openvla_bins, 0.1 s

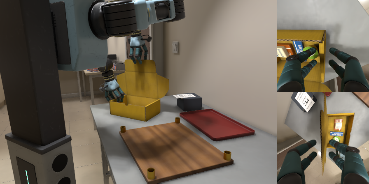R 9 -177 1154, 16 90 41, -54 42 -73, 31, tips 18 -24 131, 19 24 131, -19 24 131, -19 -25 132. L -128 55 1216, 24 91 34, -81 -1 58, 32, tips 19 24 131, 19 -24 131, -19 -24 131, -19 24 131. Base. Camera 401, -4 -97 -24

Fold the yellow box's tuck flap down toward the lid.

128 128 128 128 128 128 72 128 128 128 128 128 128 128 128 128 128 128 128 128 128 128 128 128 128 74 128 128 128 128 128 128 128 128 128 128 128 128 128 128 128
